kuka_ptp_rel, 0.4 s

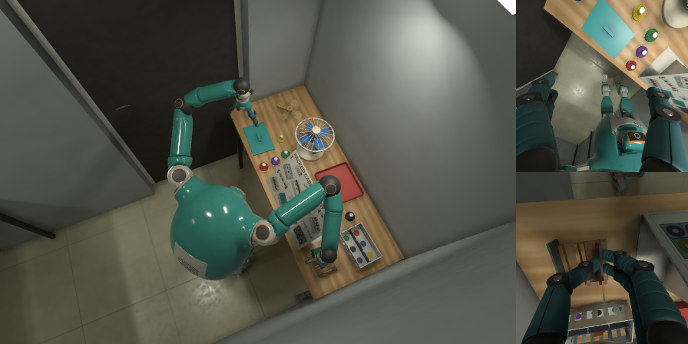R joints 133 46 118 138 86 59 -25, 147 -483 63, 6 6 -100, 57 82 8, 0, tips 0 -8 144, 12 6 146, -12 6 146. L joints 121 61 -60 88 -70 115 -29, 478 167 347, 0 0 -100, 0 -100 0, 126, tips 0 75 145, 12 -74 147, -12 -74 147. Torso joints 435. Base. Camera -226 -357 1681, 34 21 -92, 55 -84 1

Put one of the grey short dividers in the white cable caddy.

R: PTP_REL {A1 1.60, A2 -5.25, A3 -4.91, A4 -10.50, A5 -10.08, A6 6.45, A7 15.49}
R: GRIP(0.3)
L: PTP_REL {A1 0.04, A2 -0.08, A3 -0.01, A4 -0.03, A5 0.00, A6 0.02, A7 0.05}
